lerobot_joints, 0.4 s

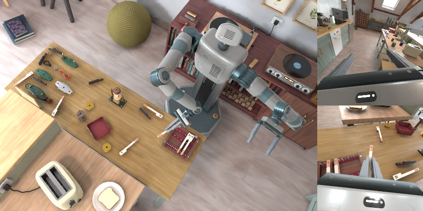R joints 102 -7 -123 112 -124 92 144, 586 41 94, 72 -24 -65, -31 -95 0, 11. L joints -19 70 72 142 70 -83 -122, 450 535 449, 94 12 -32, 23 -91 35, 128. Torso joints 740. Base. Camera 1235 297 1945, -37 -21 -91, -64 76 8
{"right_j1.pos": 101.9, "right_j2.pos": -7.2, "right_j3.pos": -123.0, "right_j4.pos": 111.9, "right_j5.pos": -124.3, "right_j6.pos": 92.1, "right_j7.pos": 144.5, "right_grip.pos": 8, "left_j1.pos": -19.2, "left_j2.pos": 69.8, "left_j3.pos": 72.4, "left_j4.pos": 141.6, "left_j5.pos": 69.9, "left_j6.pos": -82.5, "left_j7.pos": -122.4, "left_grip.pos": 100, "t1.pos": 739.9, "forward.pos": 0.0, "left.pos": 0.0, "turn_left.pos": 0.0}

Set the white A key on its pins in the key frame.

{"right_j1.pos": 103.3, "right_j2.pos": -7.2, "right_j3.pos": -124.3, "right_j4.pos": 116.4, "right_j5.pos": -134.9, "right_j6.pos": 83.9, "right_j7.pos": 136.7, "right_grip.pos": 0, "left_j1.pos": -19.1, "left_j2.pos": 69.9, "left_j3.pos": 72.4, "left_j4.pos": 141.6, "left_j5.pos": 69.9, "left_j6.pos": -82.5, "left_j7.pos": -122.3, "left_grip.pos": 100, "t1.pos": 739.6, "forward.pos": 0.0, "left.pos": 0.0, "turn_left.pos": 0.0}
